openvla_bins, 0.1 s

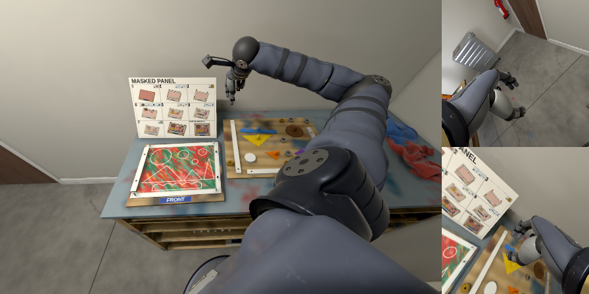R 39 -195 634, -1 66 75, -9 -75 66, 35, tips 15 21 124, 24 72 125, 6 72 125, -10 40 66, -21 39 60. L -634 225 219, 7 67 74, 97 11 -20, 52, tips 15 -13 124, 24 -80 125, 6 -80 125, -10 -40 66, -21 -40 59. Base. Head -46 49. Camera 1497, 0 -66 -75

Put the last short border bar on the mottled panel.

150 126 131 128 141 144 95 128 128 128 128 128 128 128 128 128 128 128 128 128 128 128 128 128 128 128 128 128 137 128 128 128 128 128 128 128 128 128 128 128 128 128 128 128 128 128 128 128 128
